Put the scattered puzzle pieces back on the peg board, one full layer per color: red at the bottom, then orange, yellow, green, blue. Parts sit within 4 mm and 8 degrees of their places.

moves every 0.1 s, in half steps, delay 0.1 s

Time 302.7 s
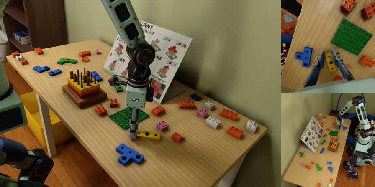C532 R500625393500600500510500599028e452483378

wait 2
R500490500
R500476500
R496454505500502500500
R489436513500504500500
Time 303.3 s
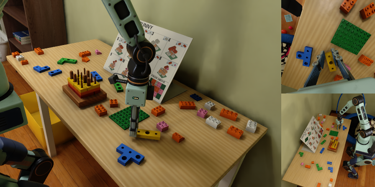C532 R500622393500600500510500599028e451482378

R478422530500508500500
R467422546500512500500
R457426556498516501500
R451434562499518503500
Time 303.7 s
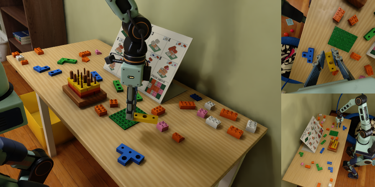C532 R496607399501600500516499599028e438473381

R448444569501520502500e443474513
R444456573501522502500
R441472577500522500500
R437486582500524500500
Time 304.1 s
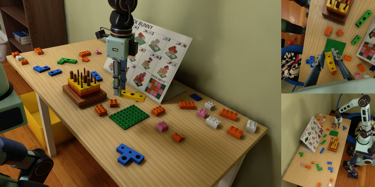C532 R484594414501600500531500595028e425467385

R436496580501524502500
R436500583501524502500
R436502583500524500500
R436500583500524500500
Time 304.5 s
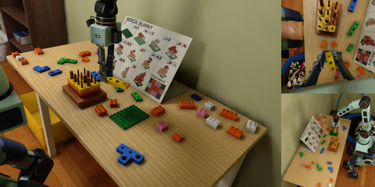C532 R470592432500600500547500588028e419465390

R436500583501524502500
R437500582501524502500
R437500585501524502500
R437502582502524499500
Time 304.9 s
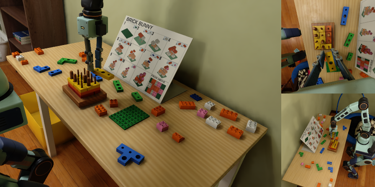C532 R456592450500600499562500578028e417466397

R442508575502522499500e506510534
R450514565502520499500
R467516543501514502500
R480514526501508502500
